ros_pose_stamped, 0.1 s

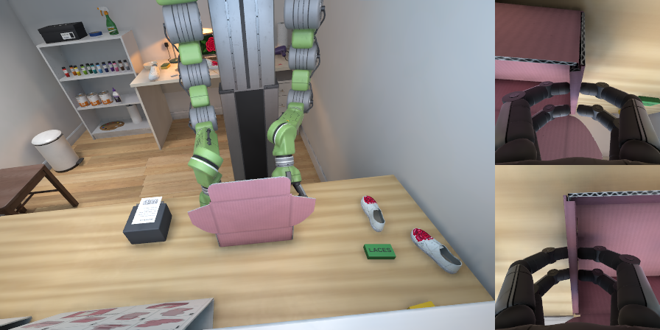R 489 -148 43, 1 0 -100, 0 100 0, 5, tips 18 -14 131, 18 6 128, -18 6 128, -18 -14 132. L 493 82 61, 58 0 -81, -4 100 -3, 9, tips 18 8 128, 18 -17 128, -18 -18 128, -18 7 128. Base. Camera 983 -28 683, -77 -1 -64, 6 99 -9
right_pose: {position: {x: 0.4892, y: -0.1481, z: 0.0427}, orientation: {x: 0.000, y: 1.000, z: -0.001, w: 0.003}}
right_gripper: {position: 0.0046}
right_thumb: {thumb_x: 0.0183, thumb_y: -0.0141, thumb_z: 0.1314}
right_index: {index_x: 0.0184, index_y: 0.0064, index_z: 0.1278}
right_middle: {middle_x: -0.0184, middle_y: 0.0064, middle_z: 0.1278}
right_ring: {ring_x: -0.0184, ring_y: -0.0144, ring_z: 0.1319}
left_pose: {position: {x: 0.4928, y: 0.0824, z: 0.0608}, orientation: {x: -0.025, y: 0.951, z: -0.008, w: 0.307}}
left_gripper: {position: 0.0092}
left_thumb: {thumb_x: 0.0185, thumb_y: 0.0083, thumb_z: 0.1280}
left_index: {index_x: 0.0184, index_y: -0.0169, index_z: 0.1276}
left_middle: {middle_x: -0.0184, middle_y: -0.0178, middle_z: 0.1276}
left_ring: {ring_x: -0.0184, ring_y: 0.0072, ring_z: 0.1281}
base: {forward: 0.0000, left: 0.0000, turn_left: 0.000}

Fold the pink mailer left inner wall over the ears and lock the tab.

right_pose: {position: {x: 0.4886, y: -0.1481, z: 0.0392}, orientation: {x: 0.001, y: 1.000, z: -0.001, w: 0.001}}
right_gripper: {position: 0.0000}
right_thumb: {thumb_x: 0.0184, thumb_y: 0.0006, thumb_z: 0.1231}
right_index: {index_x: 0.0204, index_y: -0.0126, index_z: 0.1137}
right_middle: {middle_x: -0.0164, middle_y: -0.0126, middle_z: 0.1128}
right_ring: {ring_x: -0.0164, ring_y: 0.0096, ring_z: 0.1178}
left_pose: {position: {x: 0.4916, y: 0.0830, z: 0.0739}, orientation: {x: -0.038, y: 0.897, z: -0.020, w: 0.441}}
left_gripper: {position: 0.0130}
left_thumb: {thumb_x: 0.0185, thumb_y: 0.0113, thumb_z: 0.1300}
left_index: {index_x: 0.0184, index_y: -0.0169, index_z: 0.1306}
left_middle: {middle_x: -0.0184, middle_y: -0.0178, middle_z: 0.1306}
left_ring: {ring_x: -0.0184, ring_y: 0.0067, ring_z: 0.1307}
base: {forward: 0.0000, left: 0.0001, turn_left: 0.000}
